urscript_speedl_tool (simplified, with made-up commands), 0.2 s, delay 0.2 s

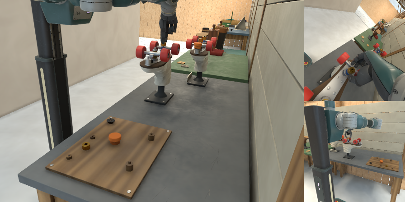R 62 157 1076, 0 100 0, 12 0 99, 32, tips 15 23 124, 24 70 126, 7 70 125, -10 40 66, -22 39 59. Base. Camera 1199, 2 40 92, 100 -5 0

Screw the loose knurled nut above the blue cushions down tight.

speedl(in_tool([0.005, 0.000, 0.016, -0.03, 0.01, -0.49]), a=5)
rq_move(170)
set_thumb([0.000, 0.000, 0.000])
set_index([0.000, 0.000, 0.000])
set_middle([0.000, 0.000, 0.000])
set_ring([0.000, 0.000, 0.000])
set_little([0.000, 0.000, 0.000])
set_base([0.000, 0.000, 0.00])
